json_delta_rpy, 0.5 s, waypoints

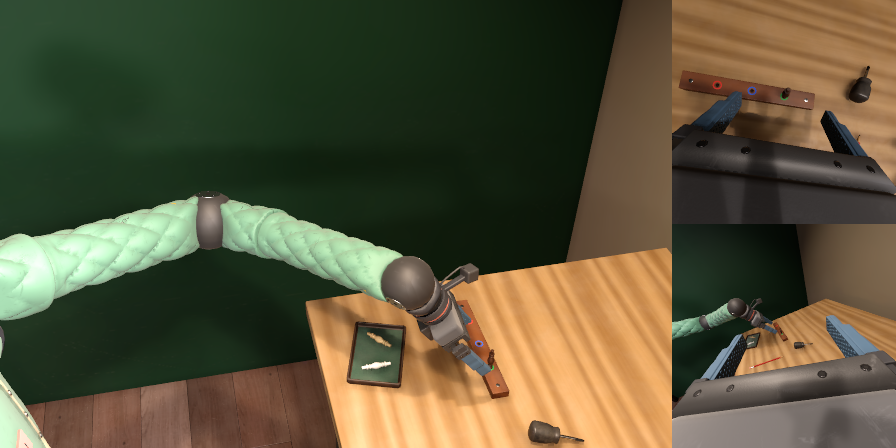R 802 -426 1108, 47 88 -7, 88 -47 -4, 110. L 904 29 884, 59 -13 -80, -21 -98 0, 110. Camera 322 -839 1981, 27 73 -63, 93 -36 -1

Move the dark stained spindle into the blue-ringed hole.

{"right": {"position": {"x": 0.4, "y": -0.1, "z": -0.3}, "rotation": {"roll": 0.0, "pitch": -0.1, "yaw": 0.0}}, "left": {"position": {"x": 32.1, "y": -10.1, "z": -45.2}, "rotation": {"roll": 0.0, "pitch": -0.1, "yaw": -0.3}, "grip": 0.27}}
